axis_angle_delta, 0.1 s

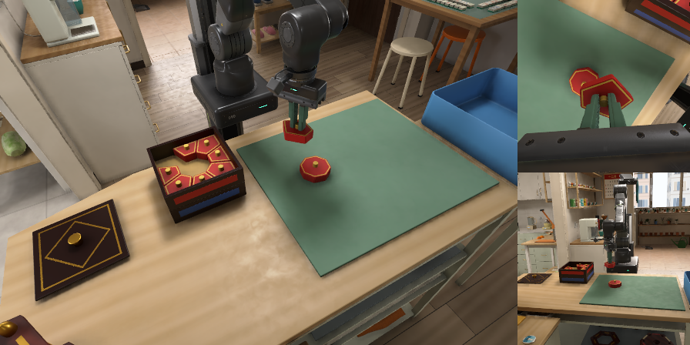R 535 -25 163, 0 0 -100, -89 -46 0, 13. Base. Camera 1037 -361 616, -64 28 -72, 45 89 -6

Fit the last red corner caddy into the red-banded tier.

position: -2.0 -4.5 0.0; rotation: 0.02 0.03 1.00 3.5; gripper: 0.0
base: 0.0 0.0 0.0
